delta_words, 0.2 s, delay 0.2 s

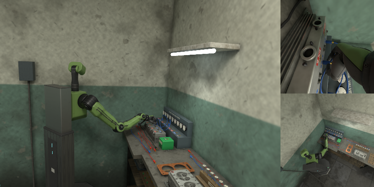R 208 618 1842, 85 52 -5, 16 -16 97, 0, tips 13 37 105, 18 59 109, 6 46 62, -10 43 56. Base. Camera 1513, 1 16 99, 100 -5 0

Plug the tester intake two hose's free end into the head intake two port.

R right 2 down 1 away 2 tipnear 8 ccw 1 tipleft 2 close 1t509525481i507471477m500499500r500500500 B500500500
